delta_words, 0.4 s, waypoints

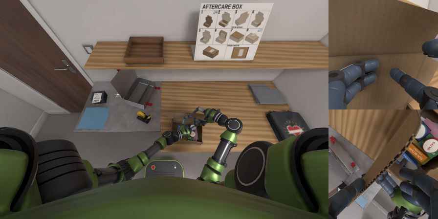R 225 673 328, -42 84 34, 45 52 -73, 52, tips 0 -36 145, 12 32 147, -12 32 147. L 210 744 350, 56 -4 83, 83 0 -56, 18, tips 0 19 145, 12 -15 145, -12 -17 146. Base. Head 0 60. Camera 966, 0 87 50, 100 0 0

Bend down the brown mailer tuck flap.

R left 4 down 16 near 25 tipaway 0 close 14t500505500m500500500 L right 1 up 1 away 1 tipaway 0 open 4t500500500i500496503m500498500 E499500
